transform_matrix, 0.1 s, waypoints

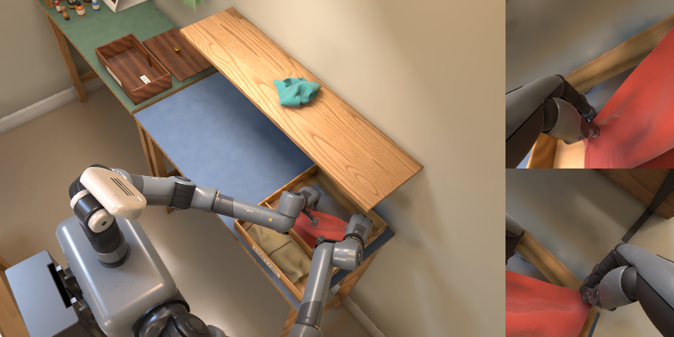R 738 -138 989, 34 21 -91, 84 37 40, 0, tips 16 43 124, 24 50 124, 6 51 126, -13 47 121. L 700 24 902, 10 -2 -99, -93 -35 -9, 0, tips 16 -39 125, 24 -55 126, 6 -52 126, -13 -48 121. Base. Camera 42 -456 2259, 36 44 -82, 82 -57 5
right matrix: -0.419 0.841 0.344 0.738 0.907 0.365 0.212 -0.138 0.053 0.400 -0.915 0.989; gripper: 0.000; thumb: 0.016 0.043 0.124; index: 0.024 0.050 0.124; middle: 0.006 0.051 0.126; ring: -0.013 0.047 0.121
left matrix: 0.343 -0.934 0.101 0.700 -0.938 -0.346 -0.021 0.024 0.055 -0.088 -0.995 0.902; gripper: 0.000; thumb: 0.016 -0.039 0.125; index: 0.024 -0.055 0.126; middle: 0.006 -0.052 0.126; ring: -0.013 -0.048 0.121
base: 0.000 0.000 0.000

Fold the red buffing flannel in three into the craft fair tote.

right matrix: -0.342 0.872 0.350 0.721 0.939 0.301 0.167 -0.145 0.041 0.386 -0.922 0.986; thumb: 0.022 0.076 0.107; index: 0.023 0.033 0.116; middle: 0.006 0.038 0.119; ring: -0.012 0.047 0.121
left matrix: 0.197 -0.961 0.192 0.685 -0.978 -0.206 -0.028 0.025 0.066 -0.182 -0.981 0.920; thumb: 0.022 -0.075 0.106; index: 0.022 -0.033 0.115; middle: 0.006 -0.039 0.119
base: 0.000 0.000 -0.001
